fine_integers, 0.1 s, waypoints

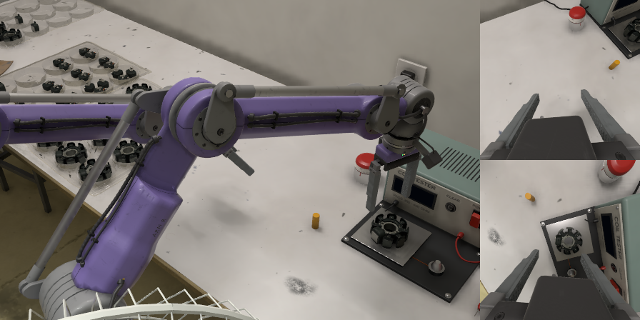R 251 -734 141, 0 0 -100, 41 -91 0, 80. L 438 -435 113, 24 -53 -82, -91 -41 0, 80. Camera -610 -398 923, 79 -3 -61, -5 -100 -2
25109,-73415,14118,-30701,-6577,-23,8000,43752,-43478,11325,22772,-14785,7242,7967

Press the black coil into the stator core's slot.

done
